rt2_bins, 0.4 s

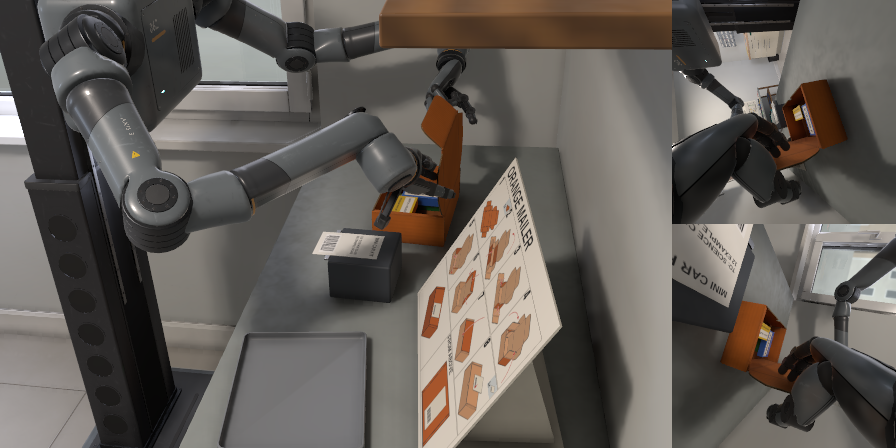R 604 -36 150, 70 48 -54, -59 81 -5, 45, tips 17 16 123, 26 78 124, 6 77 124, -13 40 66. L 631 259 151, 57 -62 -53, 75 65 4, 45, tips 17 -16 123, 26 -77 125, 6 -77 124, -13 -40 67. Base. Camera 675 -1238 778, -18 84 -50, 98 18 -5

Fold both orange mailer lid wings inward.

0 128 147 128 130 128 100 135 128 128 128 128 128 128 128 128 128 128 128 128 124 100 128 125 129 165 137 128 128 128 128 128 128 128 128 128 128 128 128 128 128 128
